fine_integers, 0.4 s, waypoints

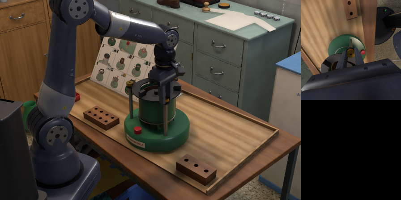R 374 -259 224, 0 -1 -100, -93 37 0, 24. Base. Camera -803 -616 946, 81 28 -51, 32 -95 -2
37360,-25928,22393,17538,-25985,81,2382,0,0,0

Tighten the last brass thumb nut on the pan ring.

37449,-25850,22363,4037,-31157,78,1995,5,1,0
